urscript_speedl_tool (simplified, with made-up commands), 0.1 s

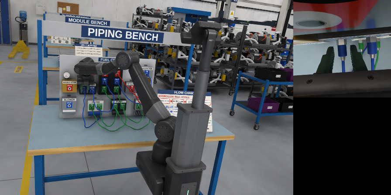R -380 523 1704, -14 91 38, 94 0 34, 30. Base. Camera 753, 3 30 95, 99 -11 0

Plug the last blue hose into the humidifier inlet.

speedl(in_tool([-0.040, -0.112, -0.123, -0.04, -0.09, -0.02]), a=5)
rq_move(115)
set_base([0.000, 0.000, 0.00])
